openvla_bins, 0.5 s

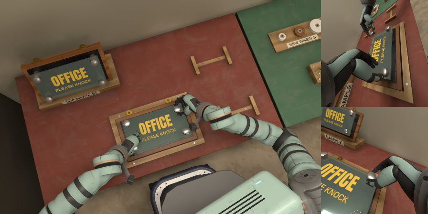R 65 7 1109, -49 34 80, -30 -93 22, 10, tips 13 24 105, 13 56 105, 6 37 57. L -95 139 1069, -1 23 97, -52 83 -20, 28, tips 13 -19 105, 18 -60 105, 3 -60 105. Base. Camera 1163, 2 -23 -97

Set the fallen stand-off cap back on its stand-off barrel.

130 120 136 128 127 125 0 128 128 128 127 128 128 128 128 128 128 128 128 128 128 128 90 128 128 128 128 128 128 128 128 128 128 128 128
